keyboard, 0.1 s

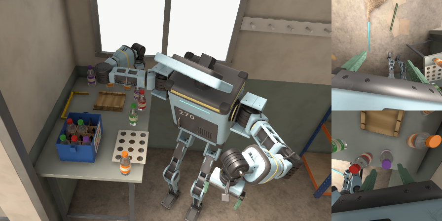R -117 1053 1517, 0 100 0, -38 0 93, 59. L 266 879 523, 0 100 0, -85 0 52, 110. Base. Camera 1255, 5 66 75, 100 -7 0

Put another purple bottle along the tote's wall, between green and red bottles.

R> f6
